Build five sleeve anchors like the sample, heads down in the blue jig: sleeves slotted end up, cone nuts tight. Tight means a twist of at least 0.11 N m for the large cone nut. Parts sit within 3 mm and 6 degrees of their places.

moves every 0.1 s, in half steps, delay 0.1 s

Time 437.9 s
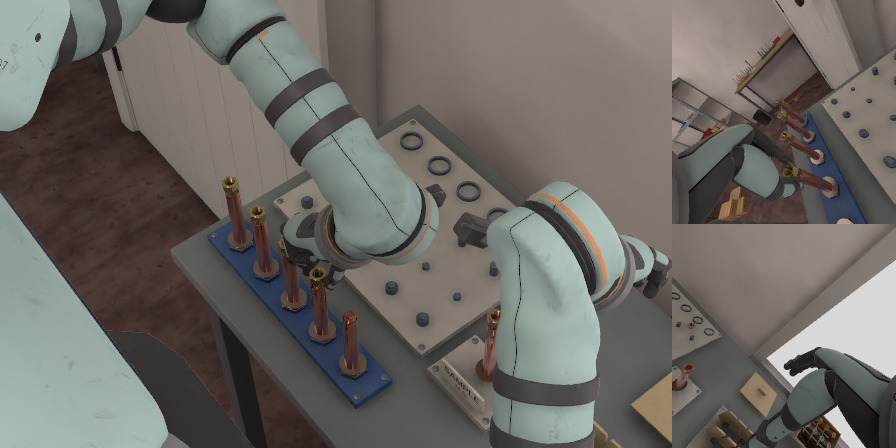C551 R554680372500600500580500560081t513490603i518589604m503590605e527686305 L493718412500600500585500447010t513477605i514447606m506462552e465640440

L498496501499400498500t500503500i499495499m500502506
L498496501500398500500t500499500m500501506
L497496499500400500500m499500505
L497498499500400500500t500499500m499500504
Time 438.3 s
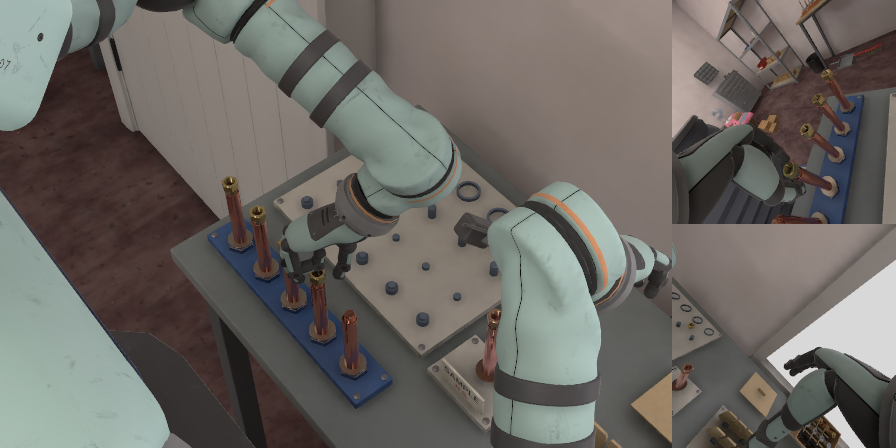C551 R554680372500600500580500560081t513490603i518589604m503590605e527686305 L493718412500600500598500520017t513482605i513441605m506464558e461639443

L497498499499400498500m500500502
L497498499499400498500m500500502
L497498499499398498500
L497498499499398498500e425496530
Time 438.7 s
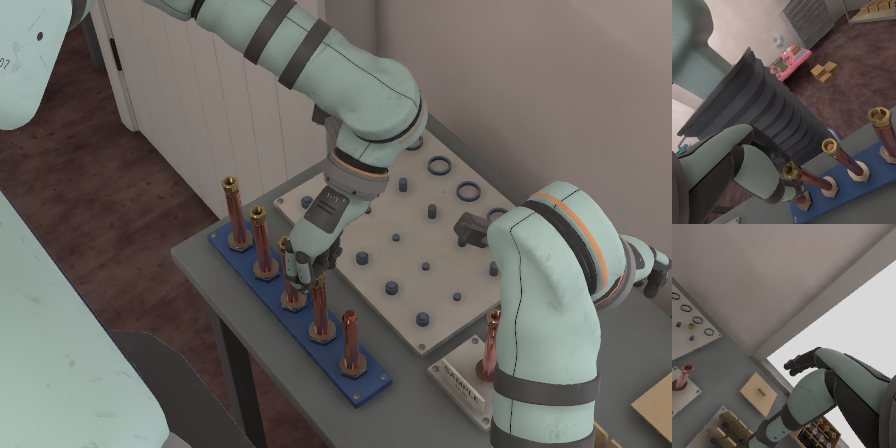C551 R554680373500600500580500560081t513490603i518589604m503590605e527686305 L493718412500600501557499583016t513481605i513441605m505464561e448641451

L497498499499400498500
L496498497499400498500
L496498497499400498500e437478519
L497498499502402499500
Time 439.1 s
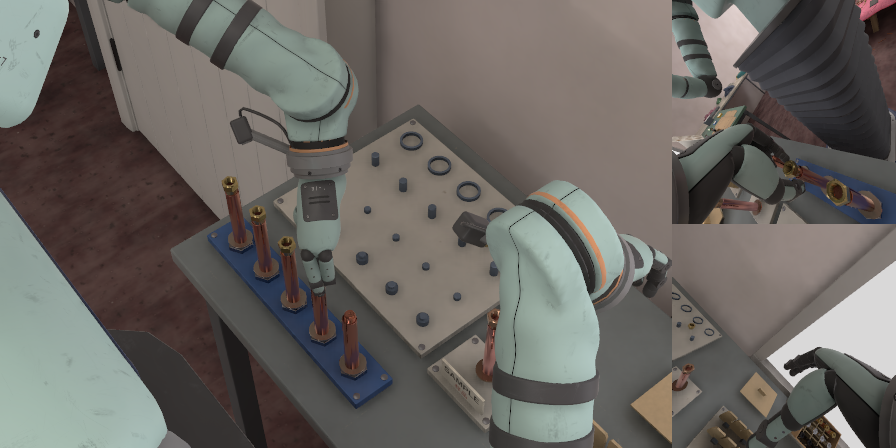C551 R554680373500600500580500560081t513490603i518589604m503590605e527686305 L493718413500600501482499598016t513481605i513441605m505464562e432639457

L499496498502412499500
L498494492499426498500e468494504
L496496489497430499500e434558496
L497498495499416498500e417600482
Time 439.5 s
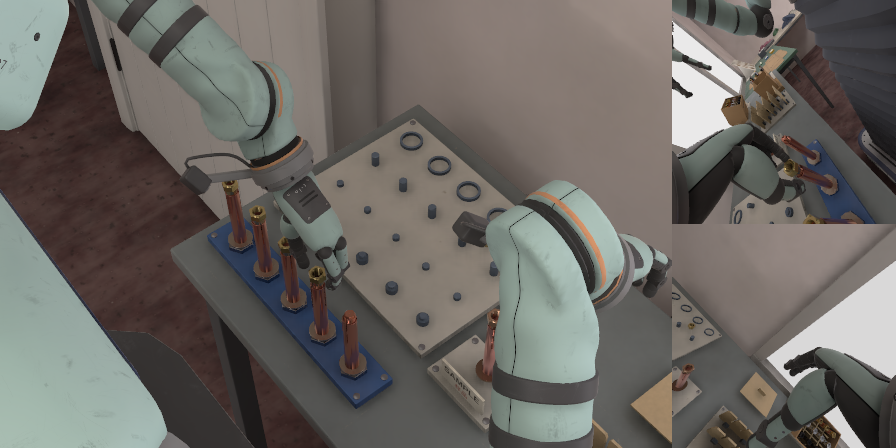C551 R554680373500600500580500560081t513490603i518589604m503590605e527686305 L493718413499600501425499566016t513481605i513441605m505464562e424633459

L498498501502402499500
L501496502503396496500
L503496501503394496500
L503496501502396499500
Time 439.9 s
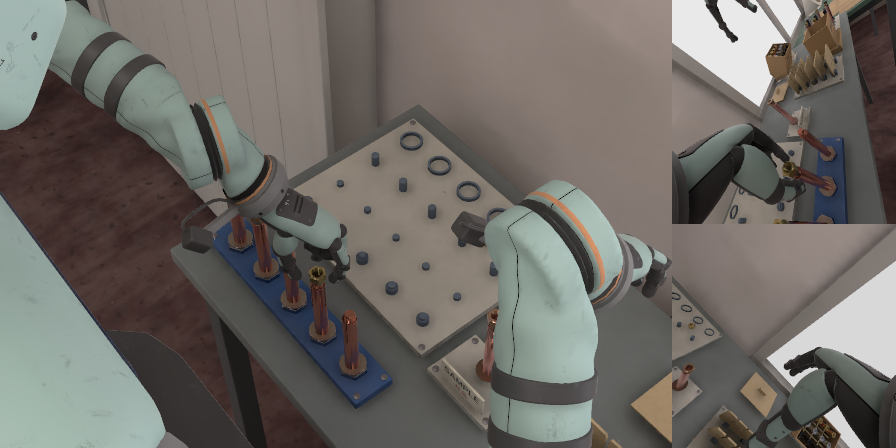C551 R554680373500600500580500560081t513490603i518589604m503590605e527686305 L492718412499600499400499504016t513481605i513441605m505464562e410654454

L502498499503396501500
L501498497503396501500
L498498497503402501500
L496498497503420501500
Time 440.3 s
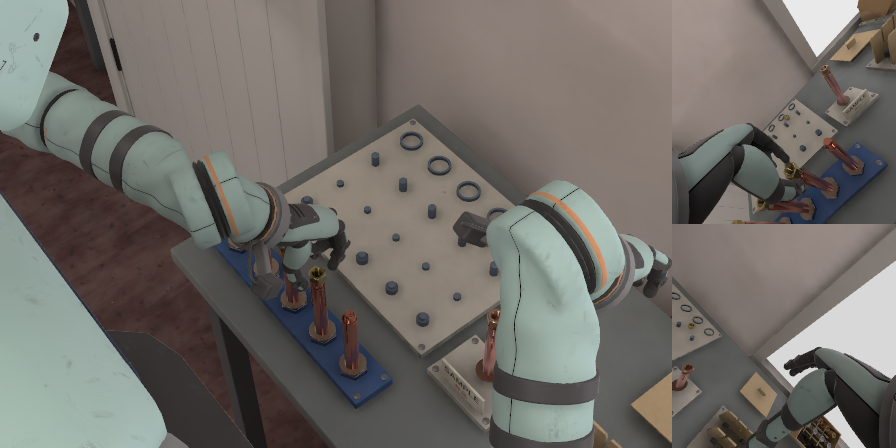C551 R554680373500600500580500560081t513490603i518589604m503590605e527686305 L493717413500600498427499432016t513481605i513441605m505464562e413677439

L498498497503442501500
L498498497504464503500e516538434
L498498497504482503500
hold
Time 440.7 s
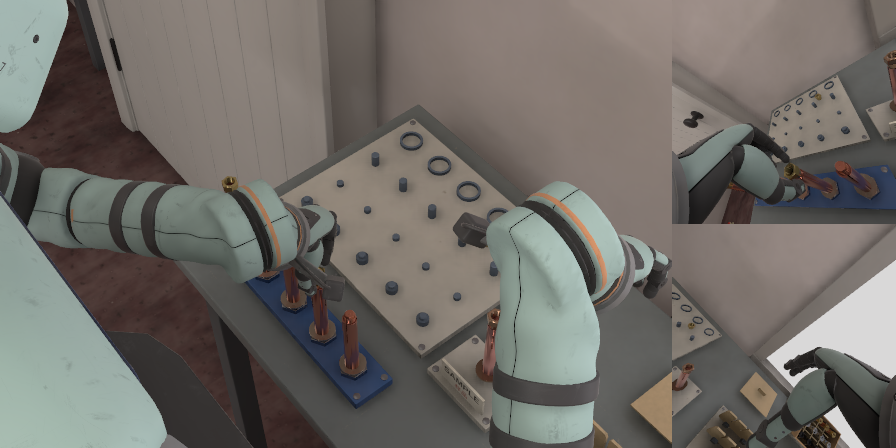C551 R554680372500600500580500560081t513490603i518589604m503590605e527686305 L493717412501600499465500406016t513481605i513441605m505464562e417692419

L497500499501498502500
hold
hold
hold
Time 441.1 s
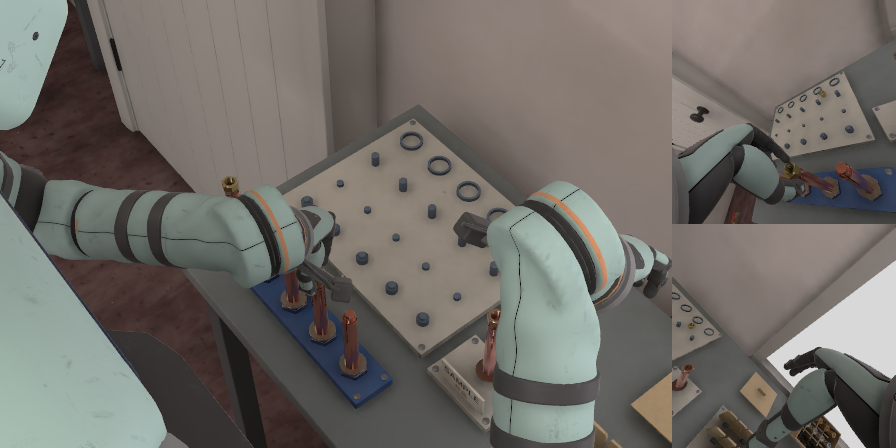C551 R554680373500600500580500560081t513490603i518589604m503590605e527686305 L493718412500600500468500405016t513481605i513441605m505464562e418693416

hold
L501496497
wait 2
Lt500499500
L499496498499502498500t500495500i500504500
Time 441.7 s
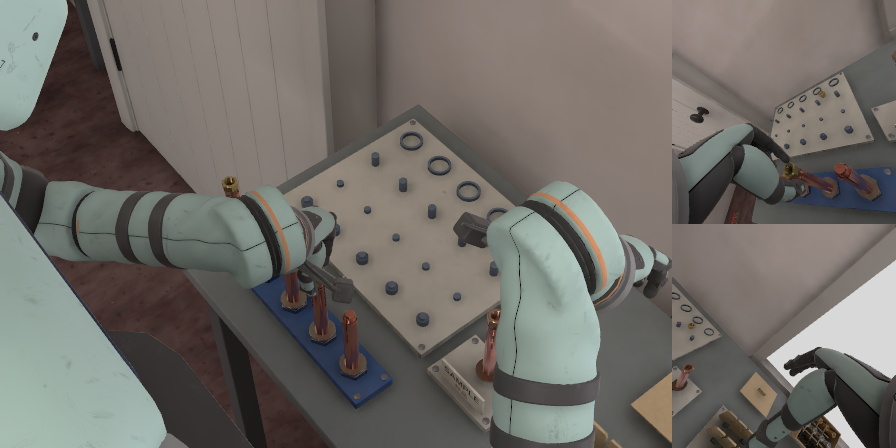C551 R554680372500600500580500560081t513490603i518589604m503590605e527686305 L493717412500600500468500405016t513481605i513441605m505464562e418693416

L499496498499504498500
L497498499500506500500t500495500i500504500
L497498499500506500500t500495500i500504500
L499496498500504500500t500496500i500504500
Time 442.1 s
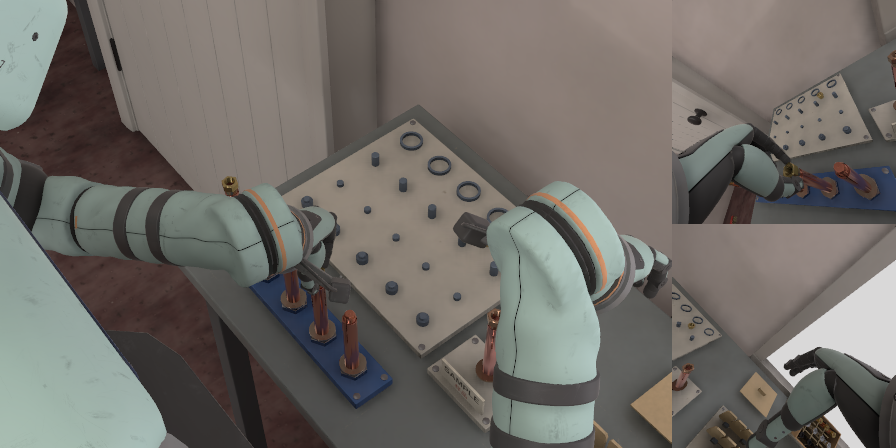C551 R554680372500600500580500560081t513490603i518589604m503590605e527686305 L493717412500600500466500406010t513476605i513444605m505464562e418692418

L499496498500506500500t499496500i500504500
L499498498500510500500t499500500i500505500
L497498499500516500500t500496499i500503499
L498498501502536499500t501492498i501507498m500500498
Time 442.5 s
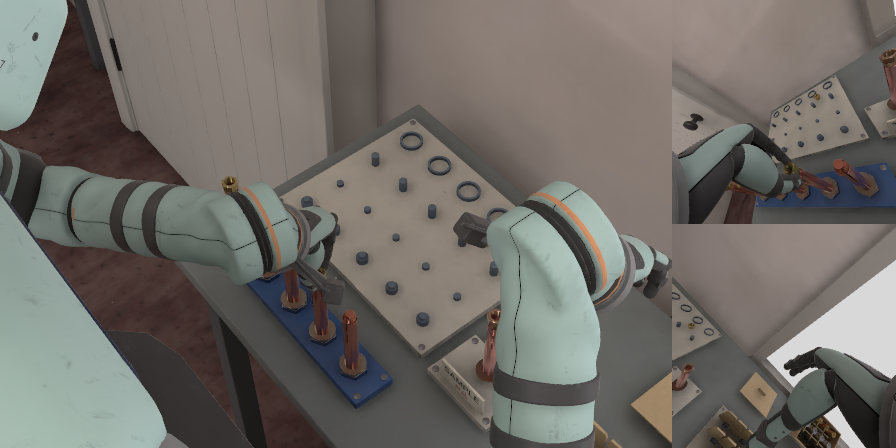C551 R554680372500600500580500560081t513490603i518589604m503590605e527686305 L493717412500600500461500408006t513474605i513447606m505464562e417691421

L500498500500558500500t501487496i501509497m500500497e487426599
L499498498498582501500t501489496i502509497
L497498499498600501500t501488496i502511496m500500497
L497498499498608501500t500489497m500500497
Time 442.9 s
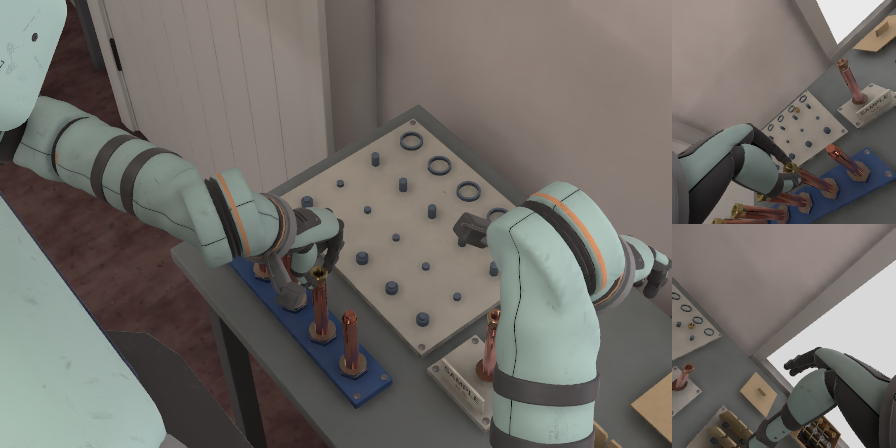C551 R554680372500600500580500560081t513490603i518589604m503590605e527686305 L493718412500600501427500432004t513472604i513447605m505464560e414677439

L499498498498610501500e484386569
L499498498497612499500m500500497
L499498498497608499500
L500496500497590499500
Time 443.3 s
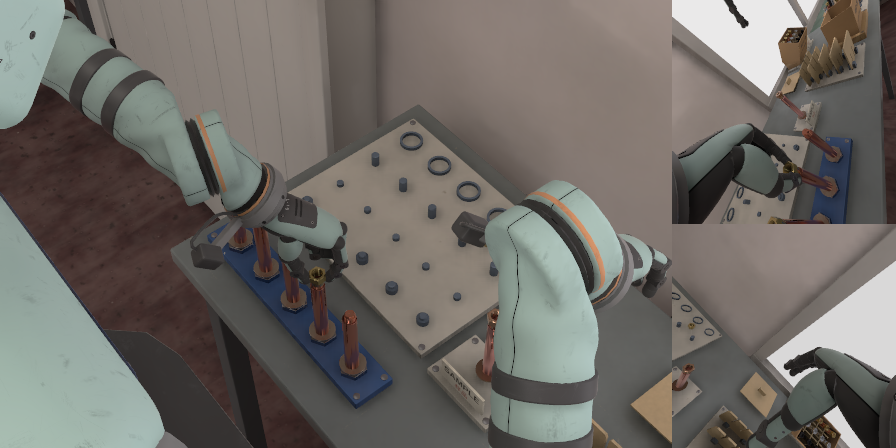C551 R554680373500600500580500560081t513490603i518589604m503590605e527686305 L493718412499600501400499508004t513472605i513448605m505463557e411653454

L500496500497574499500i501510497m500500498
L501498497498566501500e580408512
L501498502501564502500e568440503
L502498503503564501500m500499498e528502496
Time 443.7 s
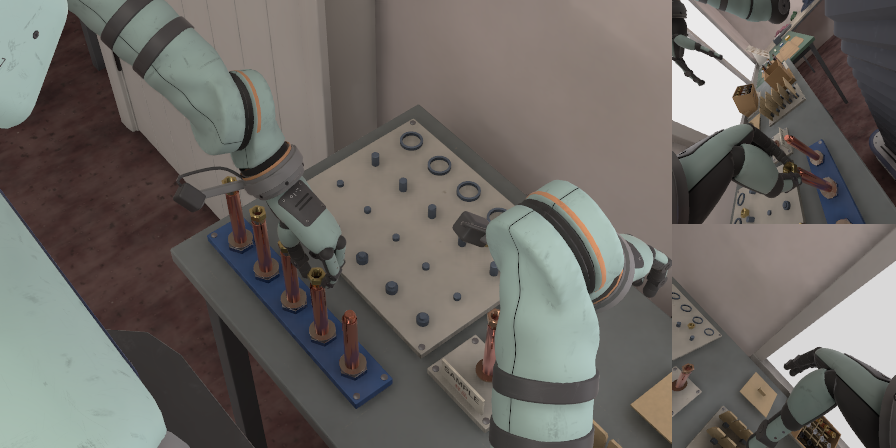C551 R554680373500600500580500560081t513490603i518589604m503590605e527686305 L492718412500600500423500563004t513472605i513448605m505463555e424633459

L500496496500568500500
L497496495498578501500
L500498496498592501500
L503498496498604501500
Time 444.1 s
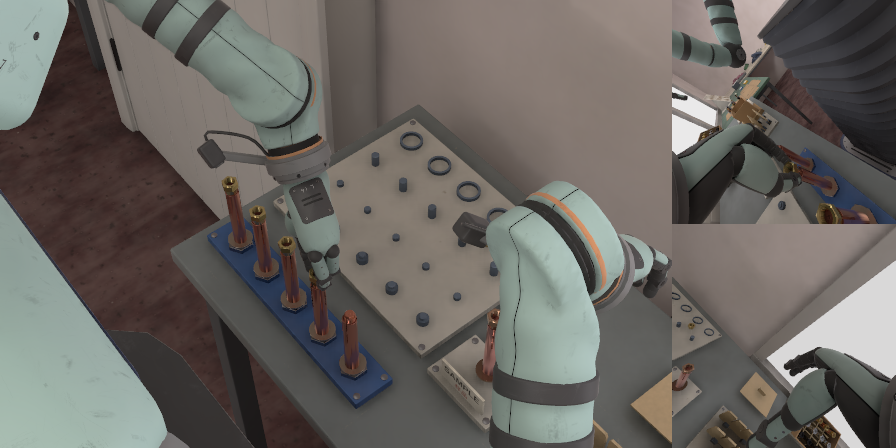C551 R554680373500600500580500560081t513490603i518589604m503590605e527686305 L492718412500600501465499594004t513472605i513447605m505462553e429636458

L503498496500608500500e581514473
L501498497502610499500
L499498498503610501500
L498498497503610501500e580498460
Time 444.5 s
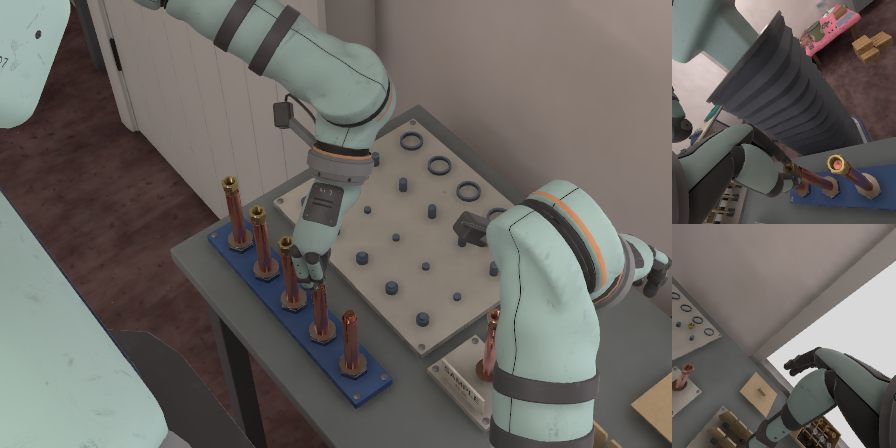C551 R554680373500600500580500560081t513490603i518589604m503590605e527686305 L493718412501600499543500590004t513472605i513447605m505462553e445640452

L499498498503610501500
L499498498503608501500
L499498498503608501500
L499498498502610499500
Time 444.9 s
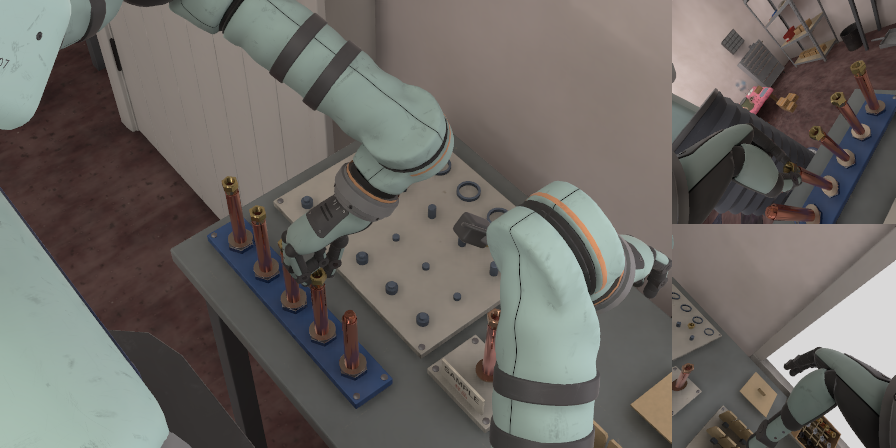C551 R554680372500600500580500560081t513490603i518589604m503590605e527686305 L493718412500600499595500530004t513472605i513447605m505462553e459640444

L500498500503610498500
L497498499503610498500e522494483
L497498499502610499500
L499498498502588499500
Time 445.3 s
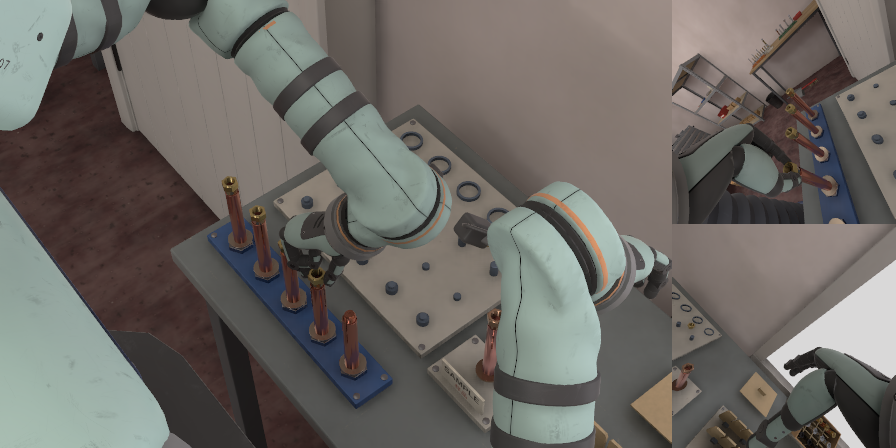C551 R554680372500600500580500560081t513490603i518589604m503590605e527686305 L493718412500600499586500449004t513472605i513447605m505462553e465639440

L499498498502544499500
hold
hold
hold
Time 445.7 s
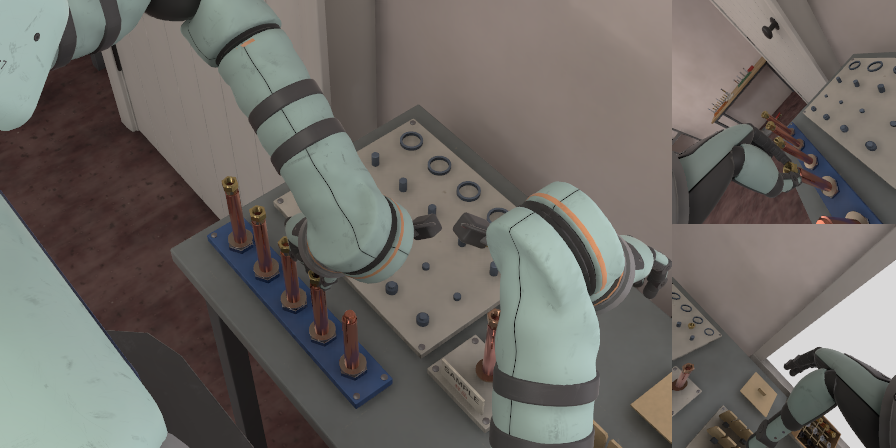C551 R554680372500600500580500560081t513490603i518589604m503590605e527686305 L493718412500600500559500419004t513472605i513447605m505462553e465640440

hold
hold
L496498500
hold
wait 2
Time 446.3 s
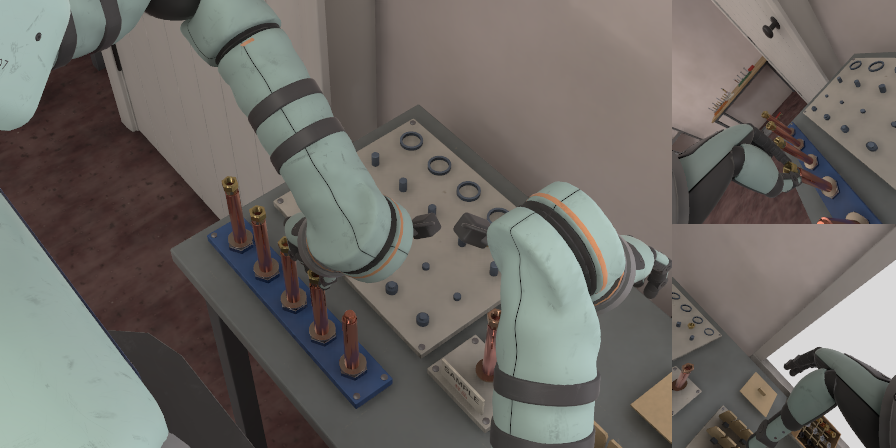C551 R554680372500600500580500560081t513490603i518589604m503590605e527686305 L493718412500600500559500420004t513472605i513447605m505462553e464640440

L500498500500498500500t500494498i501506498
L500498500500494500500t500499500i500501500
L497498499500486500500t500501500i500499500
L497498499500474500500t500502500i500498500
L497498499500452500500t500502500i500498500
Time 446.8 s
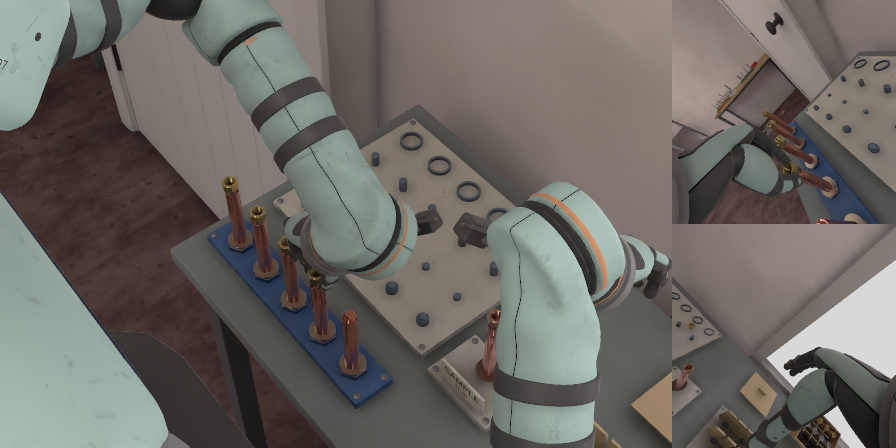C551 R554680372500600500580500560081t513490603i518589604m503590605e527686305 L493718412500600500564500423006t513473605i513446605m505462553e465640440

L499498498500432500500t500502500i500497500
L499498498500414500500t500507500i500495500m500501503
L497496499500402500500t500506500i500497500m500500505
L498496501500400500500i500498500m500500505
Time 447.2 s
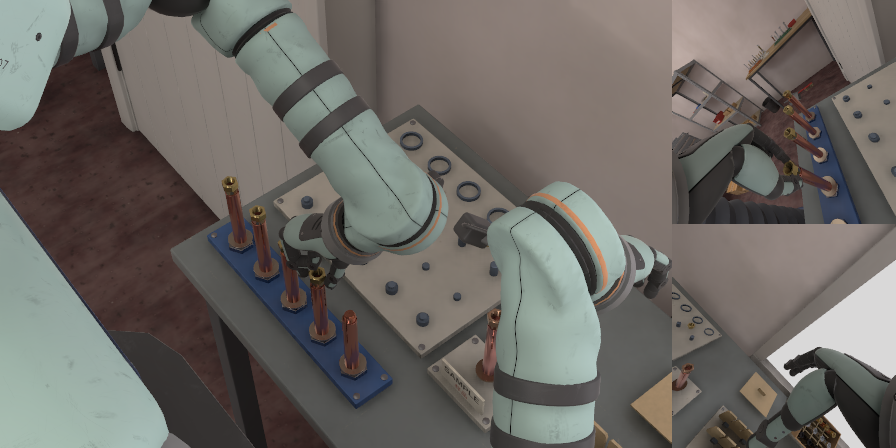C551 R554680372500600500580500560081t513490603i518589604m503590605e527686305 L493718412500600500593500462011t513476605i513443605m505463553e466638440

L498498501499400498500m500500505
L497498499499400498500m500500502
L497496499500400500500m500500502
L497496499500400500500m500500502
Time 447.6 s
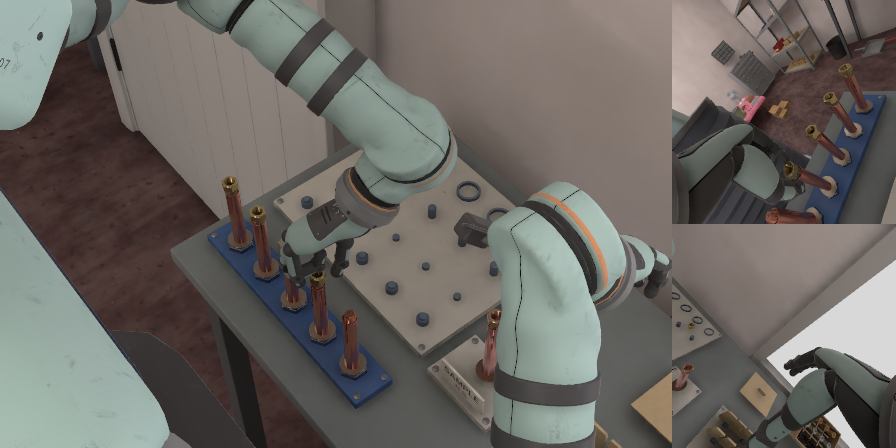C551 R554680372500600500580500560081t513490603i518589604m503590605e527686305 L493718412500600501593500538016t513481605i513441605m505463559e459638445

L497498499499398498500
L497498499499398498500m500500502e428498536
L497498499499400498500
L497498499499400498500m500500502
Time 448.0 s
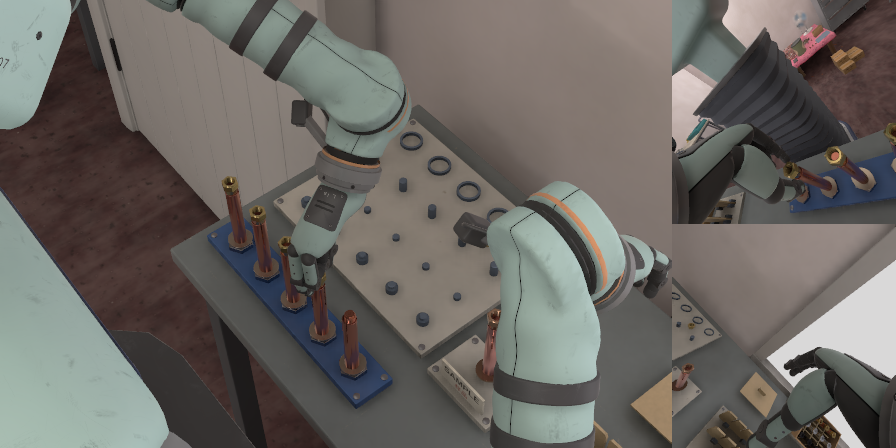C551 R554680373500600500580500560081t513490603i518589604m503590605e527686305 L493718412500600501539499592016t513481605i513441605m505463561e445638452

L497496499499400498500e430486523
L497498499499400498500
L498498497501402497500
L498498497501420497500e495446507
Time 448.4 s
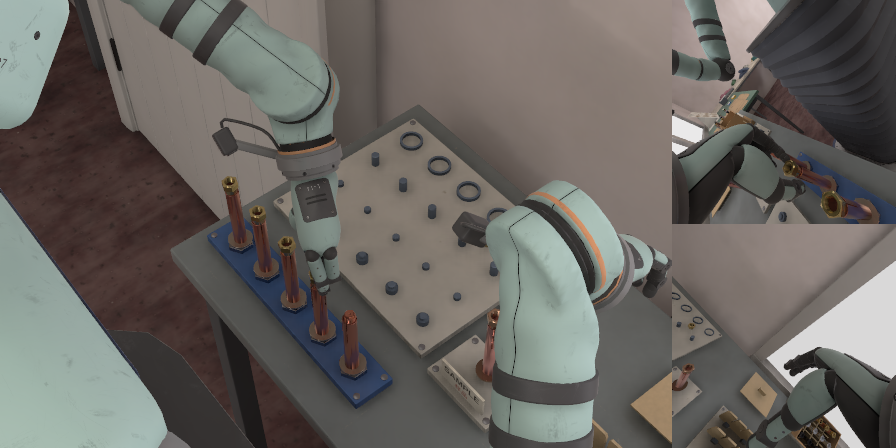C551 R554680373500600500580500560081t513490603i518589604m503590605e527686305 L493718413499600500464499593016t513481605i513441605m505463563e430635458

L497496495499440498500e502462503
L498494492498448501500
L497496490498442501500
L497498495500422500500
